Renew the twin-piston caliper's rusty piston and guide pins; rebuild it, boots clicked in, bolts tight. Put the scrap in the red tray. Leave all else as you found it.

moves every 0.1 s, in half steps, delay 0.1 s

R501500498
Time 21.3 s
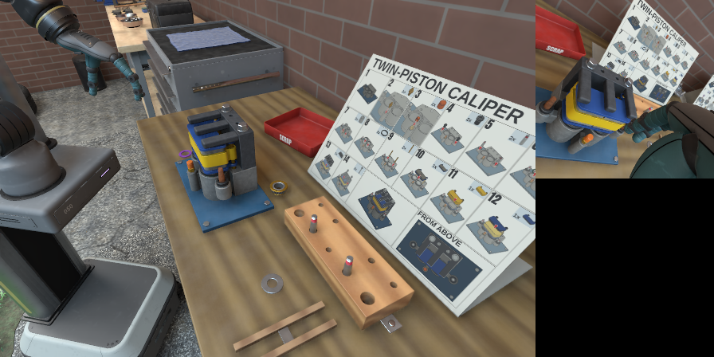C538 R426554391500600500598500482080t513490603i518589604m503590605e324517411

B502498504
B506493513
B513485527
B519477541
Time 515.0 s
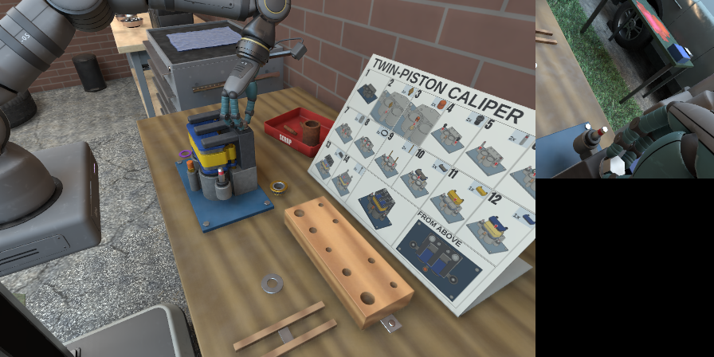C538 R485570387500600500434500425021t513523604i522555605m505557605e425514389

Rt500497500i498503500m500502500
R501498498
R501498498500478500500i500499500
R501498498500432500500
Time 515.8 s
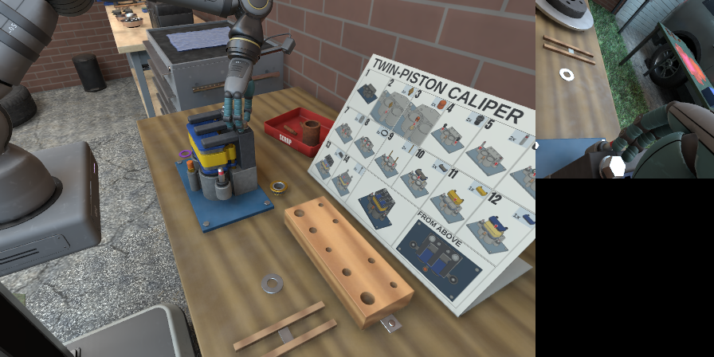C538 R485570387500600501482501402029t513518604i520560605m505560605e412502389

R500500500498330499500
R500502500500328500500
R499502502500330500500
R496502503500330500500
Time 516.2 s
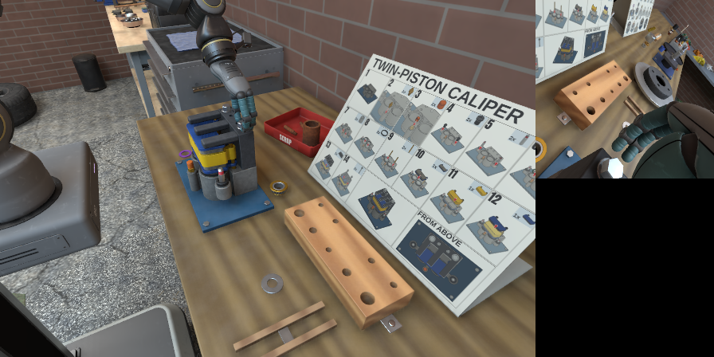C538 R486569387500600500565500424029t513518604i520560605m505560605e399489375

R496502503500344500500
R498500504501370498500
R502498501501398498500
R503496499501416498500
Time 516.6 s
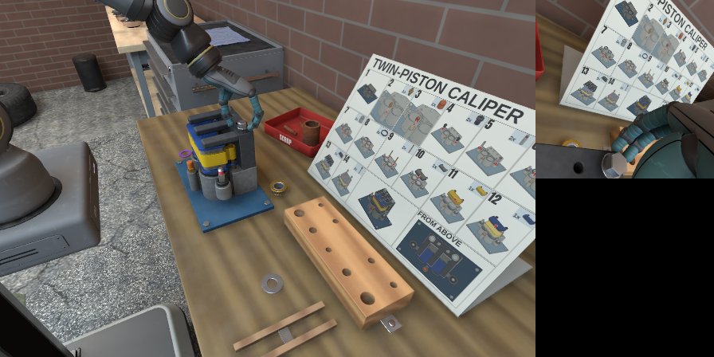C538 R485570387499600500600501493029t513518604i520560605m505560605e395484360

R504496497499424497500
R504498497499426497500
R504498497499424497500
R503498499501422498500
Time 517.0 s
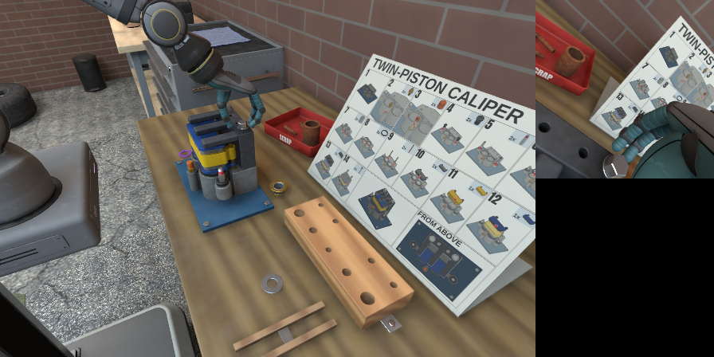C538 R485570387499600499595501532029t513518604i520560605m505560605e396484357

R504496502501418498500e531506492
R504496502503404499500
R504498502503380499500
R504498502503356499500
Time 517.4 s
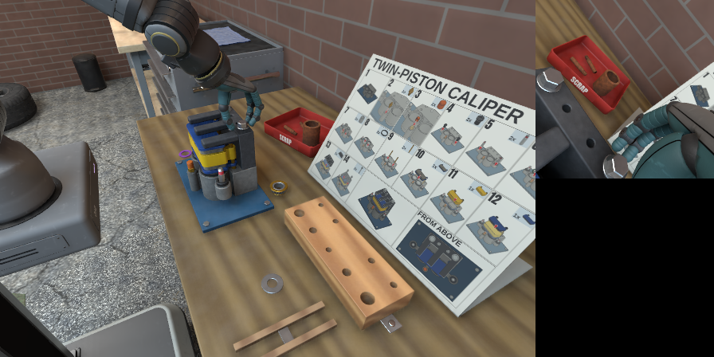C538 R485570387499600499572502569029t513518604i520560605m505560605e402485357

R504498502503340499500
R503498499503332499500
R501500498502330501500
R499500497502330501500
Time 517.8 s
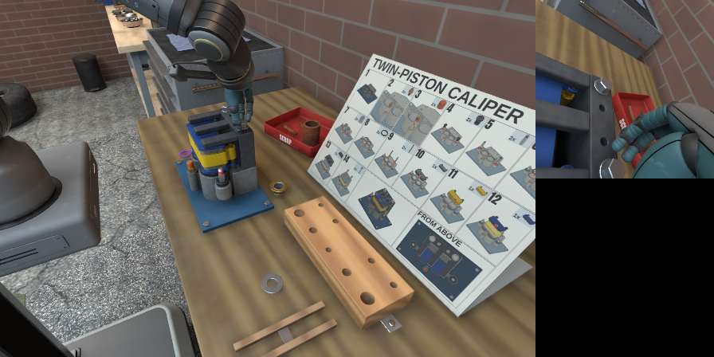C538 R485569387500600499499501600029t513518604i520560605m505560605e419493358

R499502497501332503500
R499500497501332503500
R499500497499332502500
R501498498500360500500
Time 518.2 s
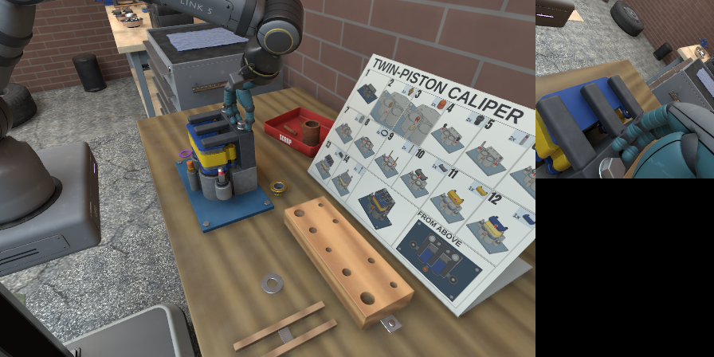C538 R485570387500600500422500563029t513518604i520560605m505560605e434507362

R501498498500406500500
hold
hold
hold
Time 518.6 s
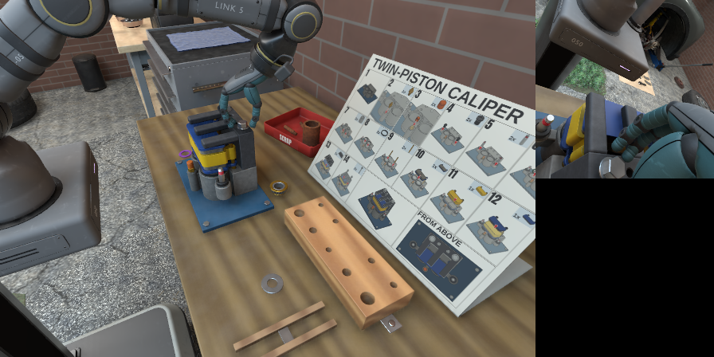C538 R485570387500600500401500517029t513518604i520560605m505560605e437512365

hold
hold
Rt500504500i500495500m500495500
hold
Ri500495500m500495500
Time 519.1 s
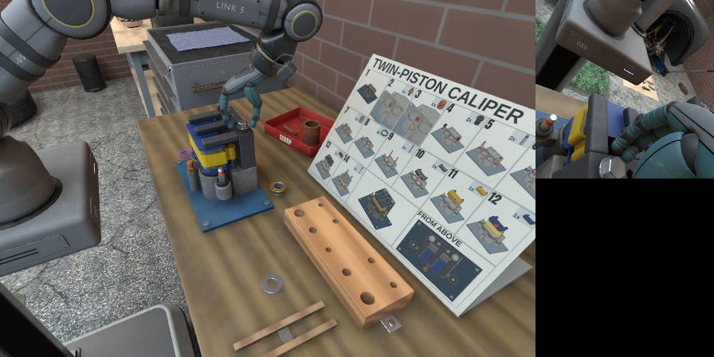C538 R485570387500600500401500516026t513520604i520558605m505558605e437512365

Rt500503500i500495500m500495500
Rt500503500i500495500m500495500
Ri500495500m500495500
Rt500503500i500494500m500495500
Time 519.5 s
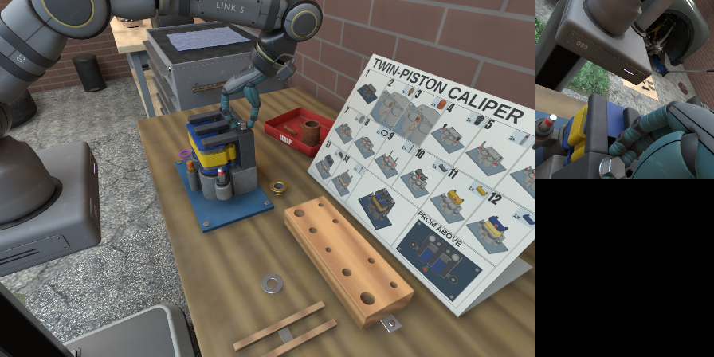C538 R485570387500600500401500516016t513524604i520552606m505552605e437512365

Rt500503500i500494500m500495500
Rt500499500i500498499m500499499
Rt500506498i499497498m500497498
Rt501513496i498494497m500494496
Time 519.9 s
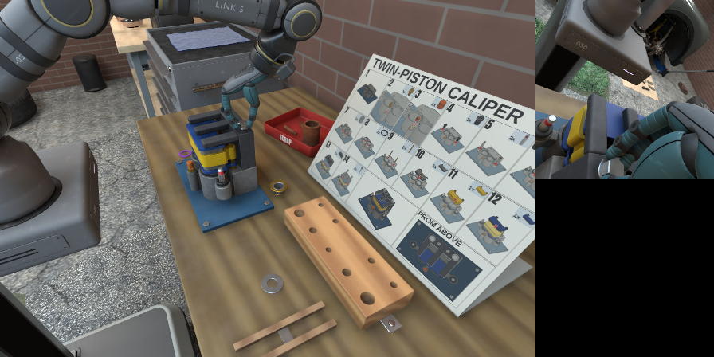C538 R485570387500600500401500516012t513525604i521549605m505551605e437512365

Rt502517494i498492497m499491496
R500498500500526500500
R500498500500572500500t501515495i498492497
R500498500500618500500t501509498i499495499m500493497e463444467
R500500500500648500500t500509498
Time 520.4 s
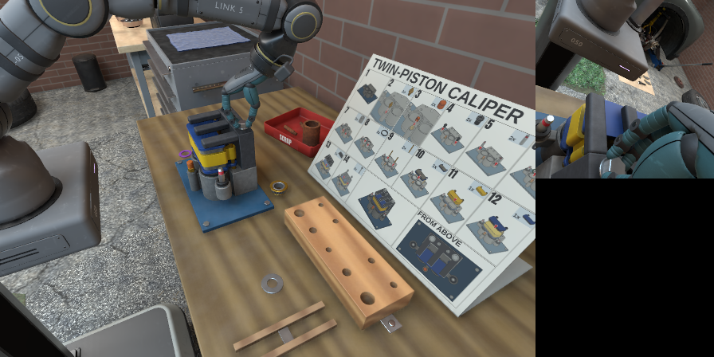C538 R485570387501600500405501533010t513527604i520548605m505550605e435509363

R500500500502662501500t500510497i499495498
R501498498502666501500t501513496i499494498m500492497
R501498498502668501500t501515495m500491496
R501498498502668501500t501516495i498494498
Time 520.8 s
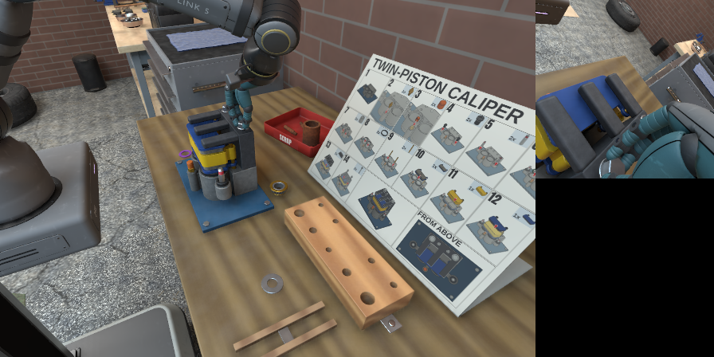C538 R485570387501600500460501591010t513526604i520548605m505550605e423496358

R499500497502668501500
R499500497500668500500
R499500497502654501500
R497500496500630500500
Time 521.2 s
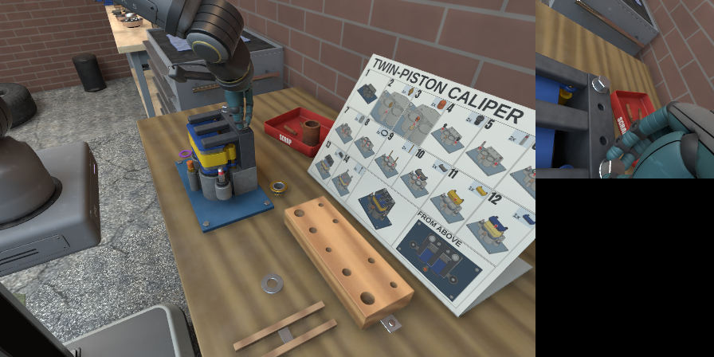C538 R485570387500600499545501590010t512527604i520548605m505551606e405486356

R497500496500606500500
R496500498500590500500t502512495m499490495
R498500499500580500500t502514495i498490497m499488495
R498502499500576500500
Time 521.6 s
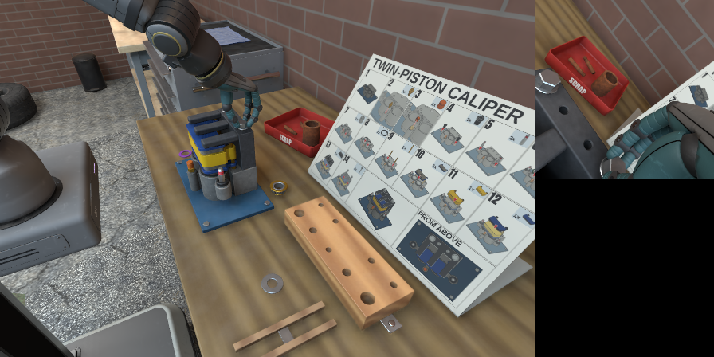C538 R485570387499600500587501550010t513528603i520550606m505552606e397484356

R500502500500572500500
R500502500500570500500
R500502500498570499500
R498502499497590501500e506506539
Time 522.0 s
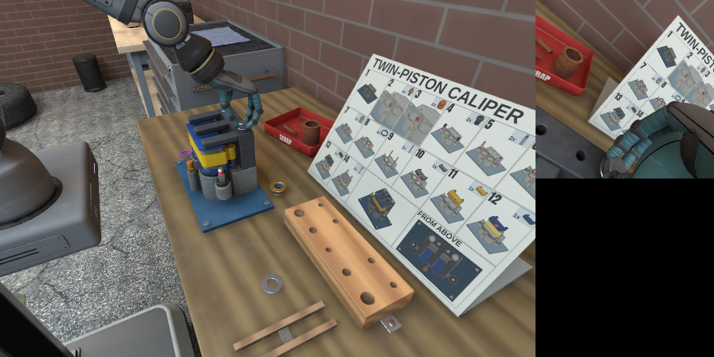C538 R485570387499600501599501513010t513528603i520549606m505552606e396484358

R498502499496618500500
R501502498496644500500
R501500498495660497500
R499500497496666498500
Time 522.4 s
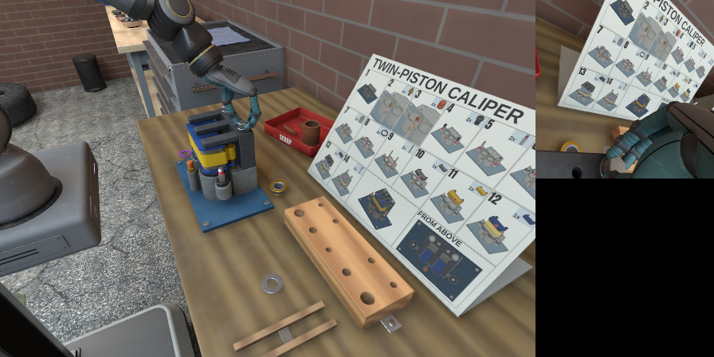C538 R486570387499600502590502456010t513528604i520549606m505552606e399487368

R498500499496668500500
R498500499497668501500
R497500501497668501500m500488494
R497500501499666502500
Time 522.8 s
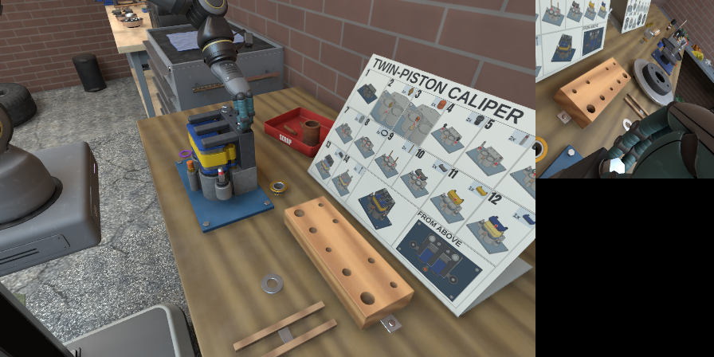C538 R486570387500600501523500403009t513527604i520548606m505550606e411498384

R496500503499664502500
R496500503499630502500
R497500501499582502500
hold
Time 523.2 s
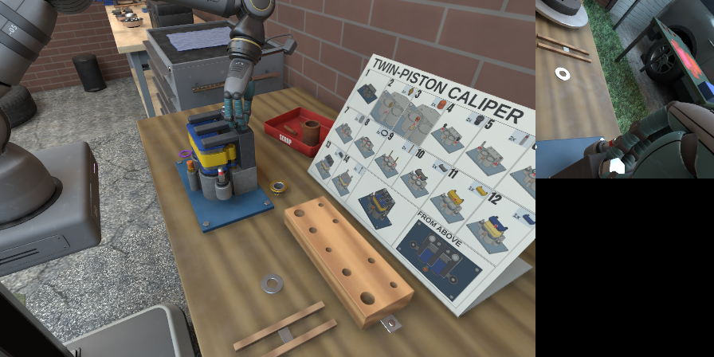C538 R485570387500600500445500416010t513527604i520548606m505550606e424511387

hold
hold
R499500502
hold
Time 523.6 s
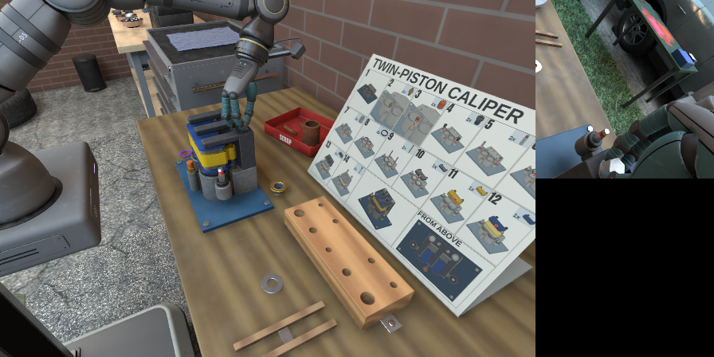C538 R485570387500600499437499423010t513527604i520548606m505550606e426512387

hold
Rt500514496i498492497m500489495
Rt500506499i499497499m500495498
Rt500499500i500501500m500501500
hold
Rt500498500i500501500m500502500
Rt500498500i500502500m500503500
Rt500496500i499503500m500504500
Rt500492500i500511499m500509499
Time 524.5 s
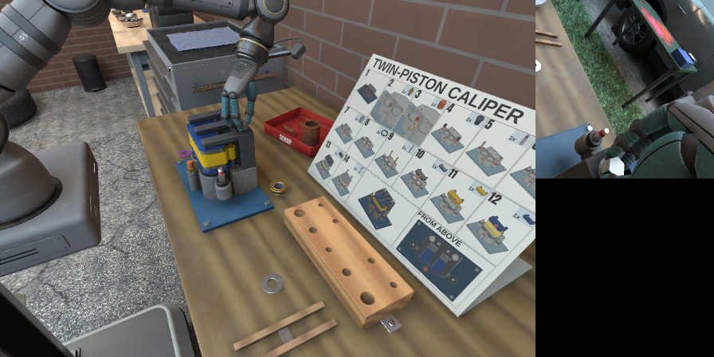C538 R485570387500600500437499422015t513524604i521552606m505553606e426512387

Rt500494500i499512498m500507499
Rt500497500i500509499
Ri500502500
R499500497500466500500
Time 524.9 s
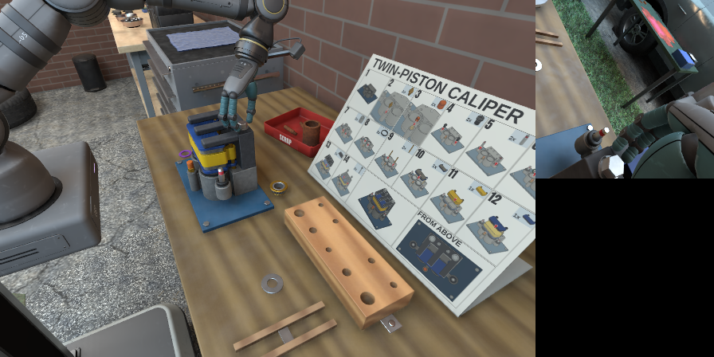C538 R485570387500600500437500422030t513518604i520563605m505560605e426512387

R501500498501420498500
R501498498500376500500
R500498500500350500500i500499500
R498498499500338500500
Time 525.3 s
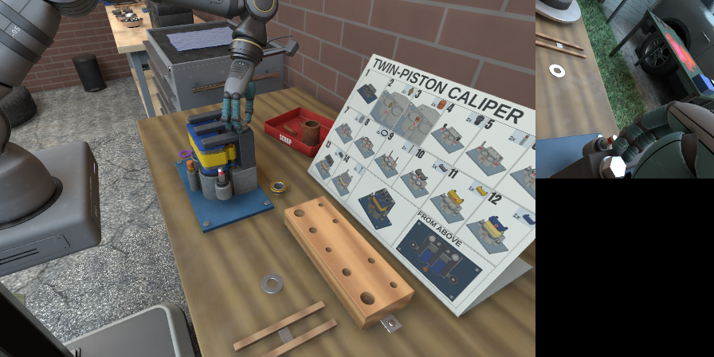C538 R485570387500600500471500404029t513519604i520561605m505561605e416503387

R500498500500334500500
R500498500500334500500
R499500502498334499500
R499502502498336499500
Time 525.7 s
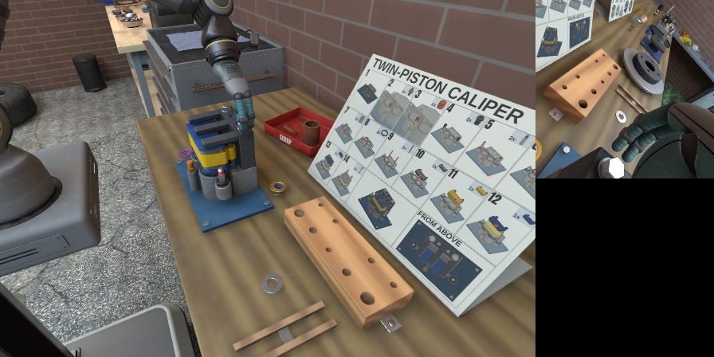C538 R486570387500600500553500415029t513519604i520560605m505561605e402490376

R496502503500336500500
R496500503500354500500
R497498501501380498500
R500498500501406498500
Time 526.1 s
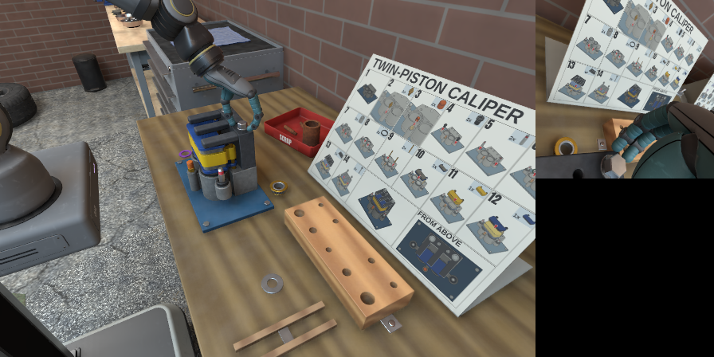C538 R485570387499600500598501482029t513519604i520560605m505561605e396484361

R503498499501420498500
R504498497501426498500
R505498496501426498500
R504498497499426497500
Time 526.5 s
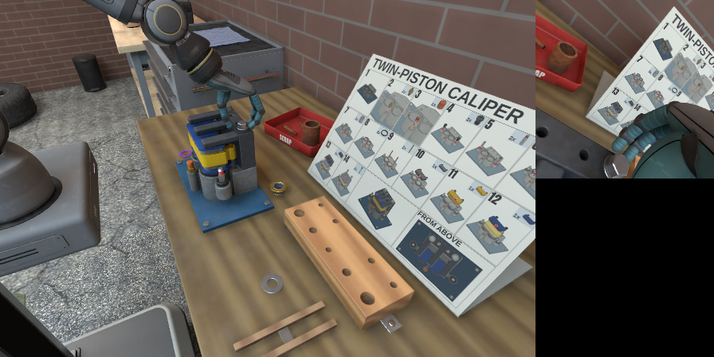C538 R485570387499600500597501525029t513519604i520560605m505561605e396484357

R504498500501424498500
R505498503501422498500
R505498503503402499500e550512495
R504496502503376499500
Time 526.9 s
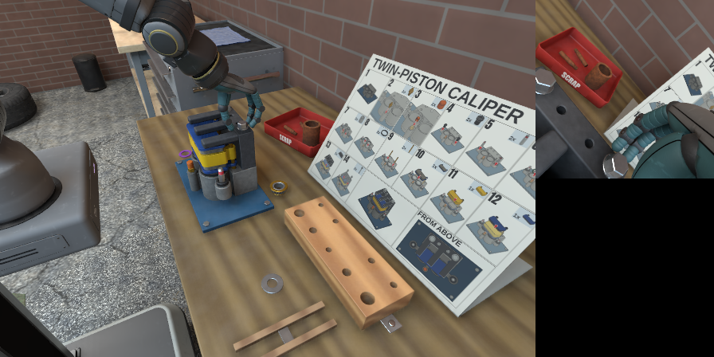C538 R485570387499600499580501559029t513519604i520560605m505561605e400485357

R504498502503354499500
R502496501503340499500
R503498499503336499500
R501500498503334499500
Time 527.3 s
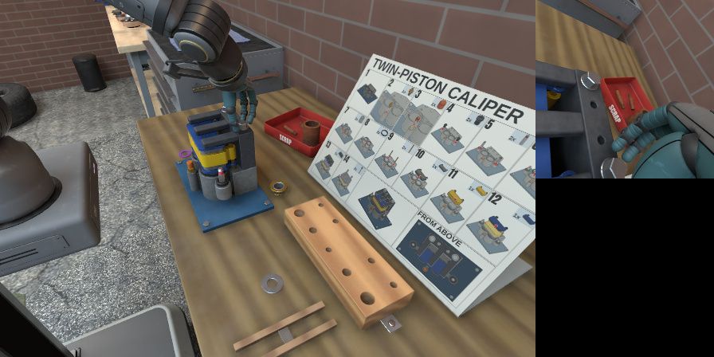C538 R485570387500600499520501598029t513519604i520560605m505561605e415491357

R499500497502334501500
R499502497502336501500
R499500497499336502500
R499500497499340502500
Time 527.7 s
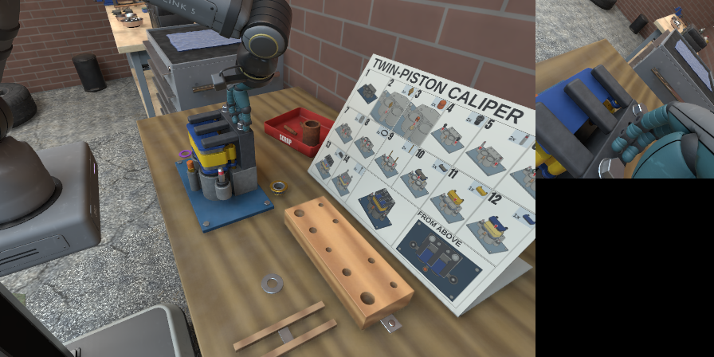C538 R485570387501600500439501579029t513519604i520560605m505561605e431503359

R499498497499376502500
R500498500499422502500
hold
hold
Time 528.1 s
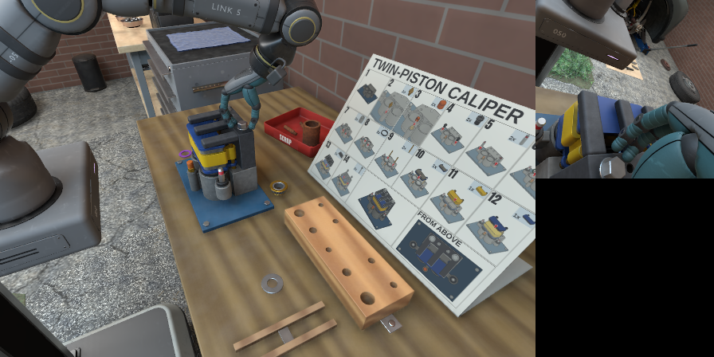C538 R485570387500600500404500527029t513519604i520560605m505561605e437511364

hold
hold
Rt500501500i500499500m500498500
Rt500504500i500495500m500495500
hold
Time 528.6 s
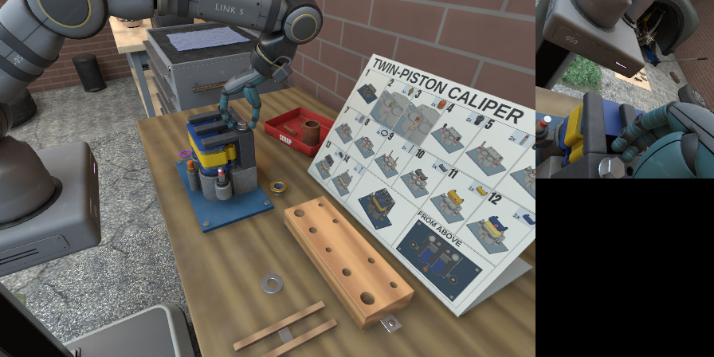C538 R485570387500600500403500524028t513519604i520560605m505560605e437511364

Rt499504500i500495500m500495500
Rt499503500i500495500m500495500
Rt500503500i500495500m500495500
Rt500503500i500495500m500495500
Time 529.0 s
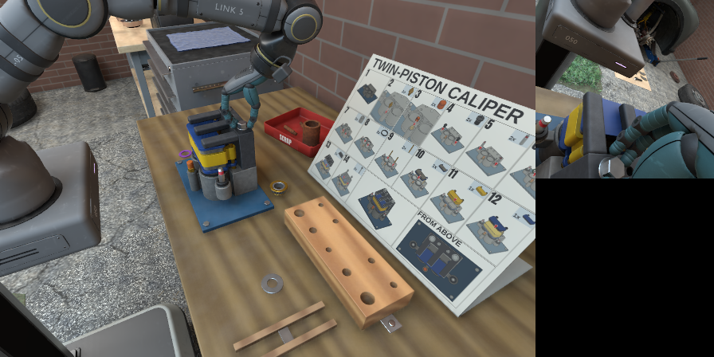C538 R485570387500600500403500524018t513523604i520553605m505554605e437511364

Rt500504500i500495500m500495500
Rt500499500i500495500m500495500
Rt500502499i499499499m500499499
R501500498t501509497i499496498m500496497
Rt502516495i498494497m500494496
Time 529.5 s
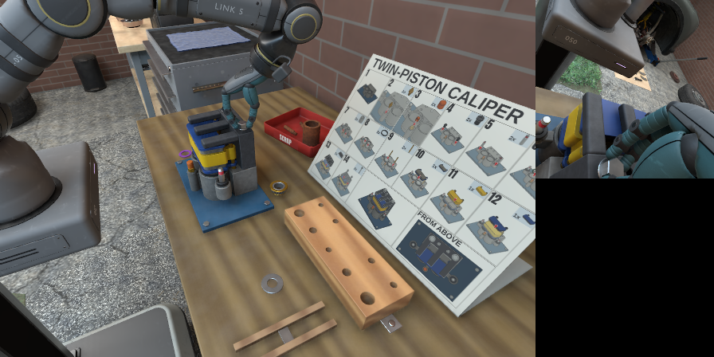C538 R485570387500600500403500524013t513524604i520550606m505550606e437511364

R501500498500502500500t502518494i498492497m500492496
R501498498500538500500t502516495
R501498498501584498500m500491496
R501498498501628498500
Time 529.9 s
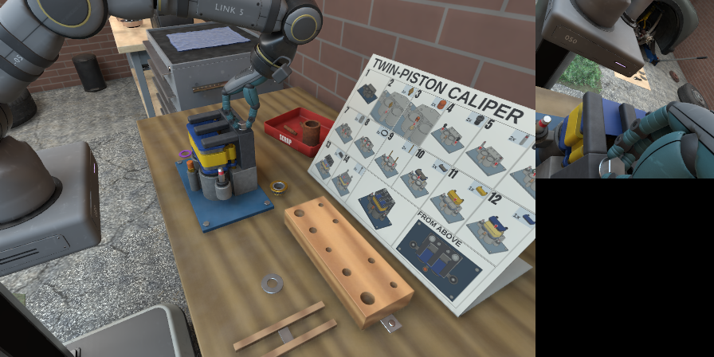C538 R485570387500600499405500531011t513526604i520550605m505550605e436510362

R501498498500652500500e429416463
R501498498502662501500
R499498497502666501500
R499498497502666501500
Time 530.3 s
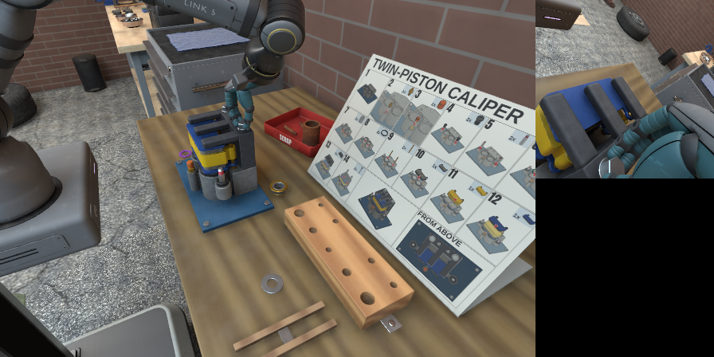C538 R485570387501600499452501588011t513526604i520550605m506550605e425497357

R499498497502668501500
R499500497502666501500
R497500496502666501500
R497500496502646501500
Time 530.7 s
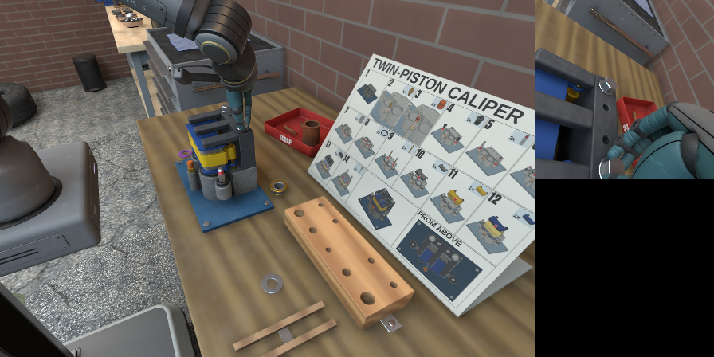C538 R486570387500600499535501594011t512526604i520550605m506550606e408487356

R497500496500620500500
R496500498501596498500
R496500498501584498500
R496500500501578498500
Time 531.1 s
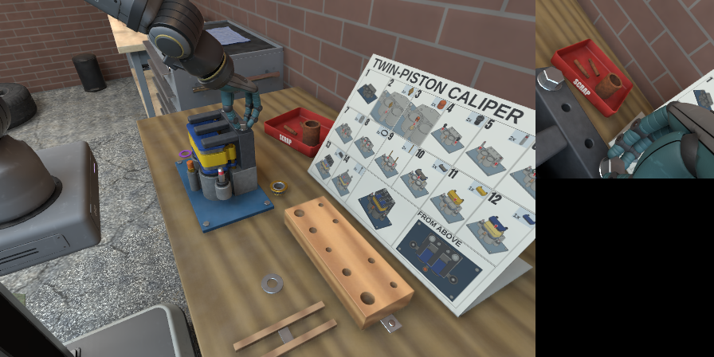C538 R486570387500600499584501554011t513527604i520551605m506552606e398484356

R497500501503574499500
R497500501502572501500i499489497m499488495e486500522
R497500501500572500500
R497500501500578500500
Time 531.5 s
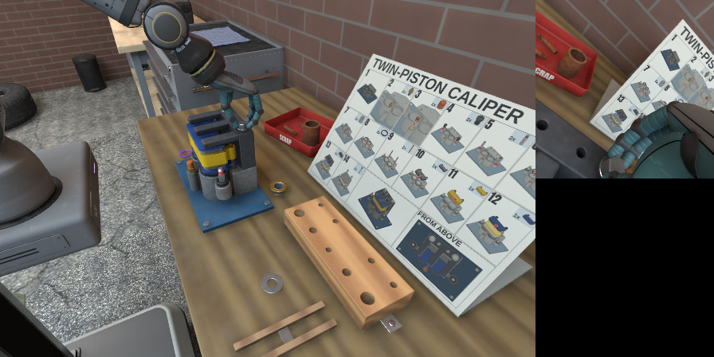C538 R485570387499600500598500518011t513528604i521551606m506552606e396484358

R497500501498602499500t502512496i498491497m499489495
R500500500498628499500t501511496i497493497m499491496
R500500500498650499500t501513496i497492497m499490496
R500500500496660498500
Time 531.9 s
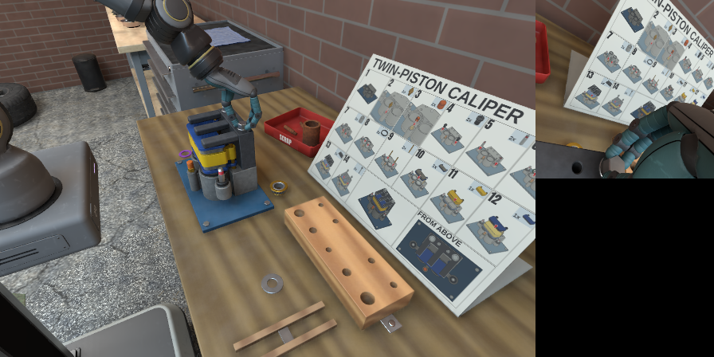C538 R485570387499600501594501466010t513528604i521550605m505552606e398486368

R498500499496664498500t501515495i498491497m499489496
R497500501498664499500t502517494i498491497
R497500501500664500500
R497500501500664500500
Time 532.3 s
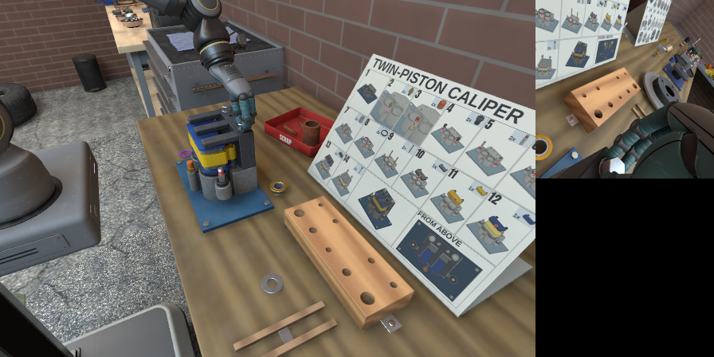C538 R486570387500600500536500407010t513527604i520549605m504550606e407496385

R497500501500662500500
R497500501500654500500
R497500501499614502500
R497500501499568502500
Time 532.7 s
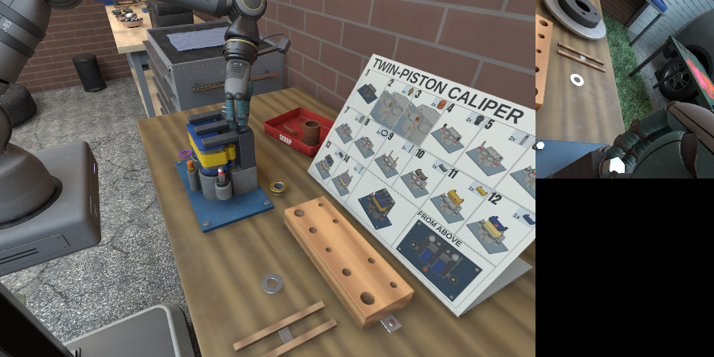C538 R485570387501600500454500411010t513527604i520549605m504550606e422510390

hold
Rt500517494
hold
hold
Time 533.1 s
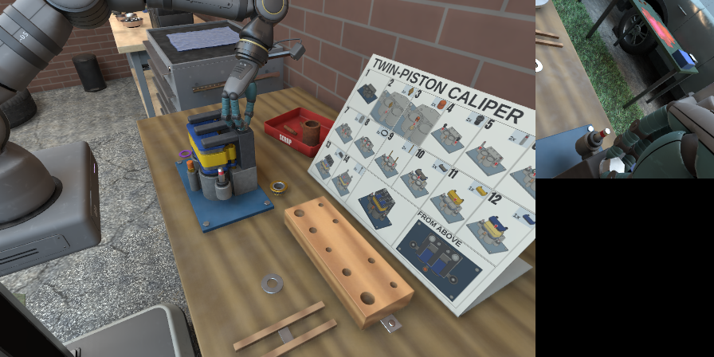C538 R485570387500600499437499422009t514527604i520549605m504550606e425513389

Rt500513496i499494498m500493497
Rt500504499i499498499m500498499
Rt500499500i500501500m500501500
Rt500499500i500502500m500502500
Rt500498500i500502500m500502500
R500500500t500498500i500502500m500503500
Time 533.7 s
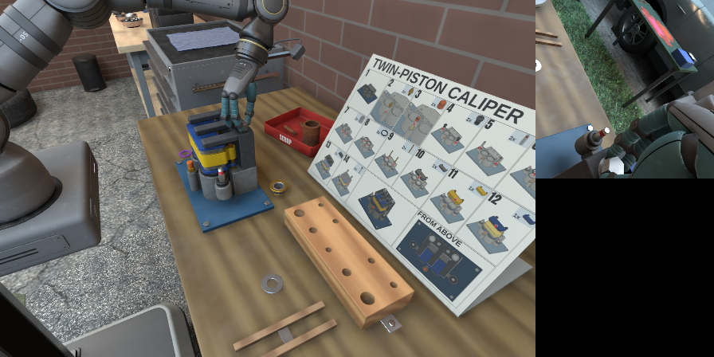C538 R485570387500600499437499422014t514525604i521551606m504551606e425513389

Rt500494500i500507500m500507500
Rt499492500i500510500m500509500
Rt499494500i499509499m501507499
Rt499498500i499504500
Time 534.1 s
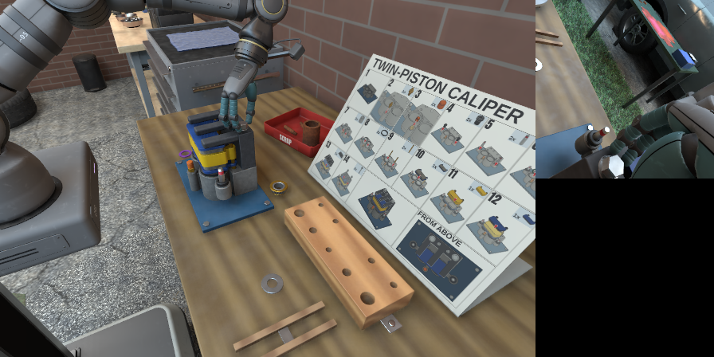C538 R485570387500600499437500422029t513518604i521560605m504559606e425513389

Ri499500500
hold
R501498498502492501500
R501500498503454499500
R501498498501406498500
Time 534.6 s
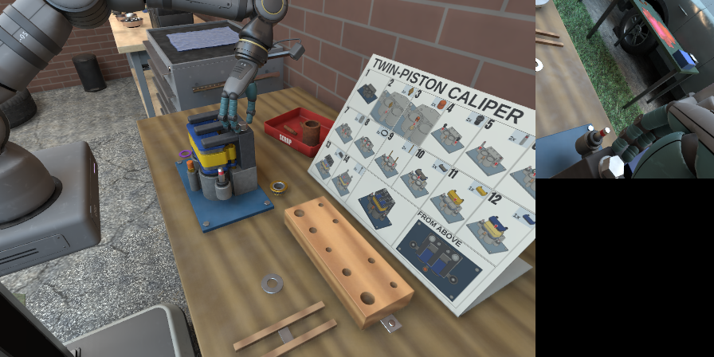C538 R485570387500600500441500419029t513518604i520560605m505561605e424512389

R500498500501366498500
R498498499498346499500
R498498499497338501500
R500500500497336501500
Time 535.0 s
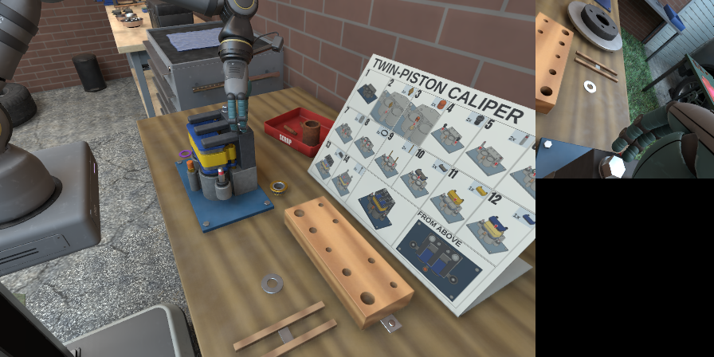C538 R485570387500600500508500400029t513518604i520560605m505561605e410499387

R500500500497334501500
R499500502500334500500
R499502502500334500500
R496502503502340501500
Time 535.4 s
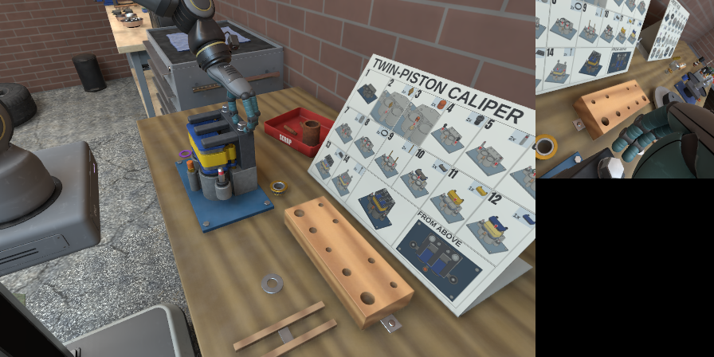C538 R486570387500600500581500441029t513518604i520560605m505561605e399488372

R497502501500362500500
R499498502501388498500
R502496501501410498500
R503496499501422498500
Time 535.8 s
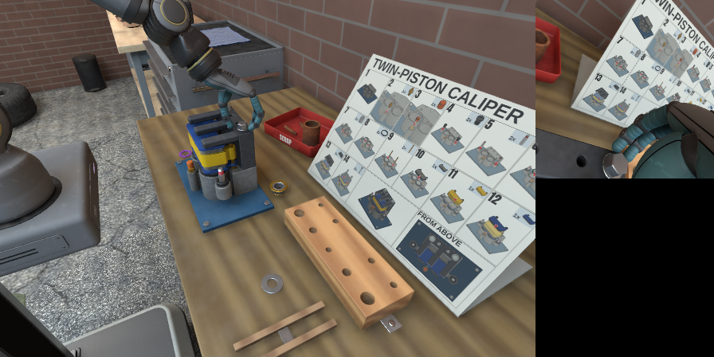C538 R485571387499600500600501504029t513518604i520560605m505561605e396484360

R504498497501426498500e509498471
R505498496501426498500
R504498497501426498500
R504496500501422498500
